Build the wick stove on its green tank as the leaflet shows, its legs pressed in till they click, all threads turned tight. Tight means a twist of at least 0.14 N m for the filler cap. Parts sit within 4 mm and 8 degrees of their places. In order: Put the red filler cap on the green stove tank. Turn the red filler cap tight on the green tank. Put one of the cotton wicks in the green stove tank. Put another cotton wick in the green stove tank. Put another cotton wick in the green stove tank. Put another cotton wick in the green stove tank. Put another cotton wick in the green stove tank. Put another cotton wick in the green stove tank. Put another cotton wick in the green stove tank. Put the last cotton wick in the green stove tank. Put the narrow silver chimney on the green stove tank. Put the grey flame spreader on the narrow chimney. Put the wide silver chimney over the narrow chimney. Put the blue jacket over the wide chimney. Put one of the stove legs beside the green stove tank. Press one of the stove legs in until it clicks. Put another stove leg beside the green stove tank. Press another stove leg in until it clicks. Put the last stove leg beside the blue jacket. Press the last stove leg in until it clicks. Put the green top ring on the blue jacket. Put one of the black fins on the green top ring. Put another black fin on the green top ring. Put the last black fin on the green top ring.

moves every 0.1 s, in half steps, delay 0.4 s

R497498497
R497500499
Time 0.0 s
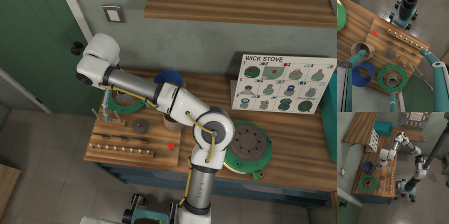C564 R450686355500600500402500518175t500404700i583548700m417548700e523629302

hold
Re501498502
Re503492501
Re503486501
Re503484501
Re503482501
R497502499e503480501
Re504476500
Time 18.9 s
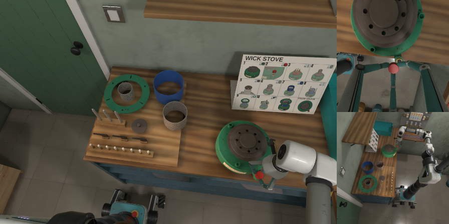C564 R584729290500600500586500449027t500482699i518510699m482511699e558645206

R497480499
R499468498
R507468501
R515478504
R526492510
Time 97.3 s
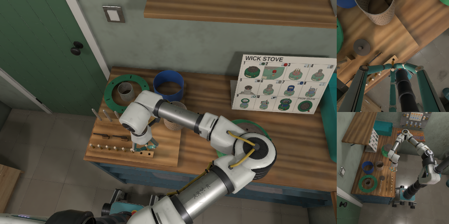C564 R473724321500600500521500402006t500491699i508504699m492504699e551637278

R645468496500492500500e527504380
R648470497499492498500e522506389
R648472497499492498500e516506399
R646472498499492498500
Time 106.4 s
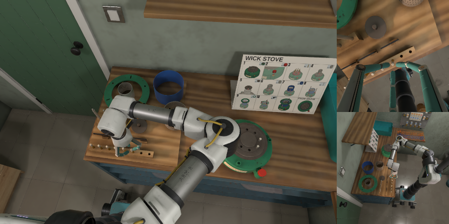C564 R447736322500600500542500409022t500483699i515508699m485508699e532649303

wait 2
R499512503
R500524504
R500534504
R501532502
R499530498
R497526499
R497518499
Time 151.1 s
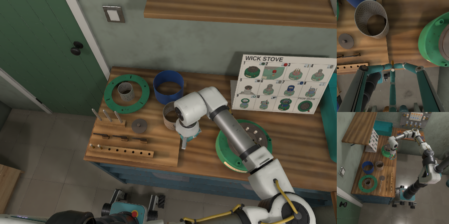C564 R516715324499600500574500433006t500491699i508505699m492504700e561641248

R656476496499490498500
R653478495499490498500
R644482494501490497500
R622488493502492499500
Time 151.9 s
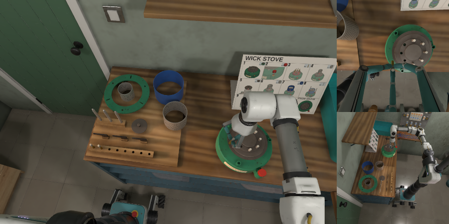C564 R563710322500600500581500441006t500491699i508505699m492504700e562638233

R502510499
hold
hold
hold
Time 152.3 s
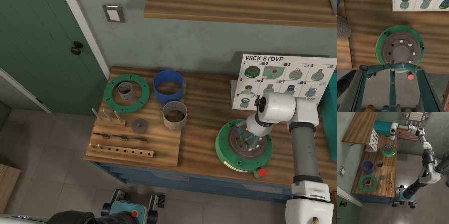C564 R571712322500600500582500442006t500491699i508505699m492504700e562638233

hold
hold
hold
R497504493
R496512486
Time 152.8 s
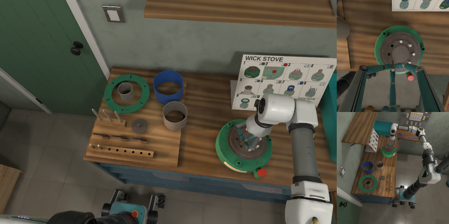C564 R571713322500600500582500442006t500491699i508505699m492504700e562638233

R496518486
R497520488
R498522495
R497524497
R496532500
R496540502
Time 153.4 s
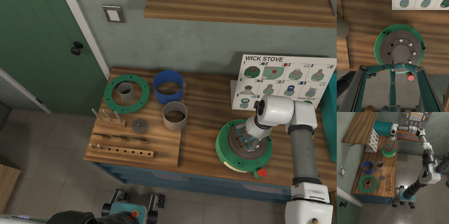C564 R571715321500600500582500442006t500491699i508505699m492504700e562638231

R496546502
R496544502
R496532500
hold
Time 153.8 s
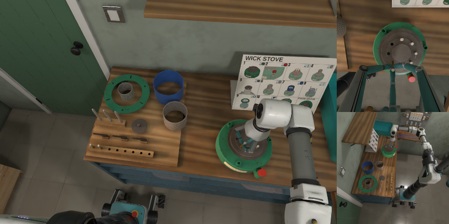C564 R571719321500600500582500442006t500491699i508505699m492504700e562639232

hold
hold
R497498499
hold
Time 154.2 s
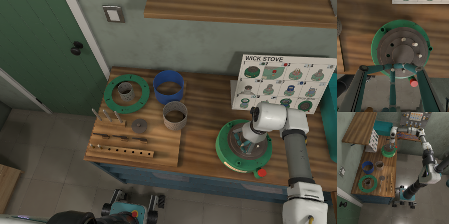C564 R571726321500600500582500442006t500491699i508505699m492504700e562640233

hold
Rt500500501i500500501m501500500
Rt500499500i500500501m500500501
Ri501500500m499500500
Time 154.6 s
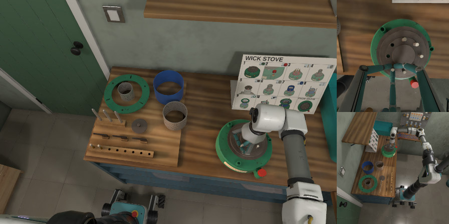C564 R571726321500600500582500442006t500491699i508505699m492504700e562640233

R497494499t500499499i501501499m499501499
R495482498t500498500i502501499m499501499
R490468498t500497500i503502500m498502500
R473460499t500495500i505503500m495503500
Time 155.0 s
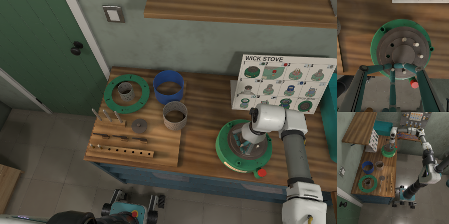C564 R571726321500600500582500442008t500489699i509505700m490505701e562640233

R451460498500502500500t500496500
R417468500500506500500
R388478500500508500500t500499500
R363486502500508500500
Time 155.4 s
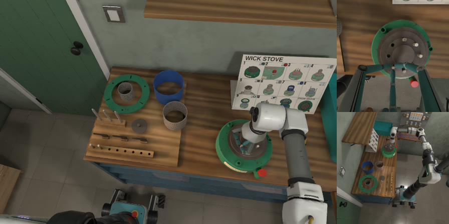C564 R570723321500600500582500442015t500486699i512507699m488507700e562639232

R350494502500508500500
R342500501498508501500
R340504500498510501500t500499501
R338506501498510501500
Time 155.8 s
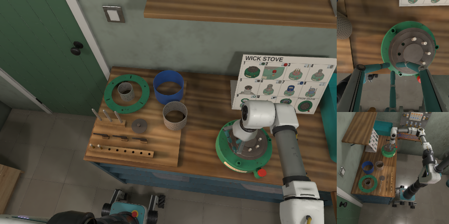C564 R556719322500600501580500440021t500483699i515509699m485509700e562639233

R338508501501510502500
R338510501501510502500e489520573
R340512500501510502500e486516581
R340514500500510500500e480524592
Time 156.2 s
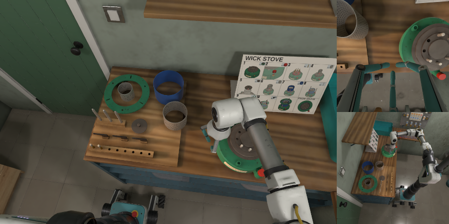C564 R533720323501600500577499436022t500482700i515509699m485509700e562641239

R340514500500510500500e473524602
R340514500500510500500
R340514500500510500500
R341514502501508502500
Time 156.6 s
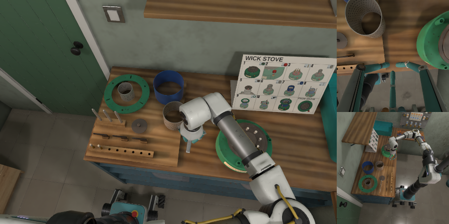C564 R508722323500600500573500432022t500482700i515509699m485509700e560645252

R341514502501508502500
R340514500501510502500
R338514501500510500500
R338514501500510500500e404534622
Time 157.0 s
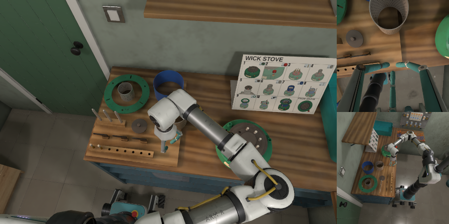C564 R485725324501600500570500429022t500482700i515509699m485509700e554649271

R340514500500510500500
R340514500500510500500
R340512500501510502500
R340512500501510502500
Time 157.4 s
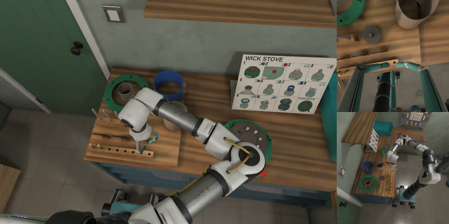C564 R461727325500600500566500425022t500482700i515509699m485509700e541656291

R340514500501508502500
R347522501500508500500
R358528500500508500500
R382530501500508500500
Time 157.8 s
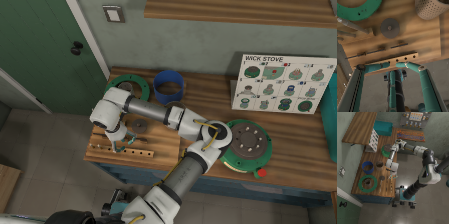C564 R437730326500600500562500422022t500482700i515509699m485509700e523661308

R410526499
R442518498
R466512498
hold
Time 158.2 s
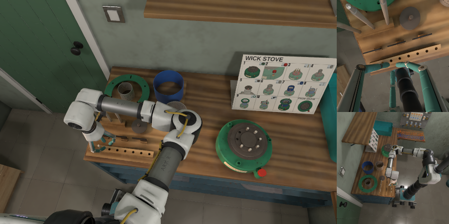C564 R415733327501600499559499419022t500482700i515509699m485509700e502665319

hold
hold
hold
hold
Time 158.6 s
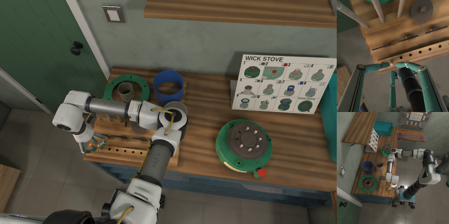C564 R408736327500600499558499418022t500482700i515509699m485509700e496667321

R499510503
R500522504
R500530504
R499532503
R498528501
R497526499
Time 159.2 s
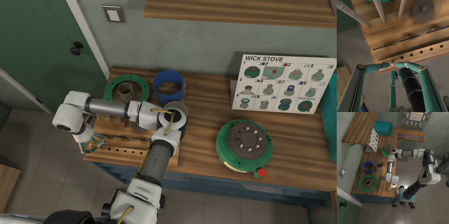C564 R407738327500600500558500418022t500482700i515509699m485509700e496668320

hold
hold
R497502499
hold
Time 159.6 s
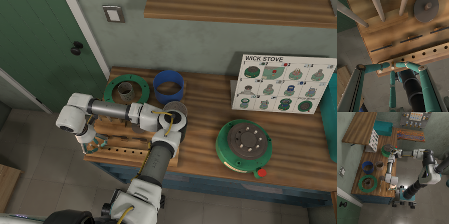C564 R408742328500600499558499418022t500482700i515509699m485509700e496670319

hold
Rt500509500i493496501m508496500
hold
Ri494496500
hold
Rt500503499i496498498m503498499
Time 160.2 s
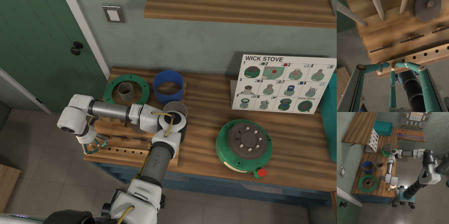C564 R408744328500600500558500418022t500482700i515508699m485508700e496671319

Rt500504498i495497497m504497498
Rt500505498i494497497m505496498
Rt500505498i493496497m506496497
Rt500506498i492495497m507495496
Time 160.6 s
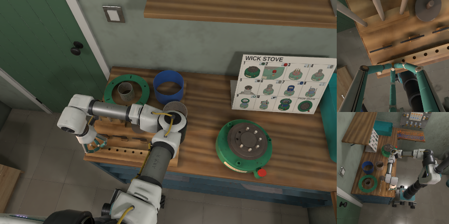C564 R408744328500600500558500418008t500490700i509505700m491505700e496671319

Rm508495496
hold
hold
R498474496
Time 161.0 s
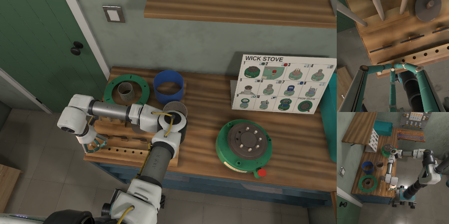C564 R408744328500600500558500418006t500491699i508505699m492505700e496671319

R498452496
R499434498
R502432499500502500500
R518436501500504500500
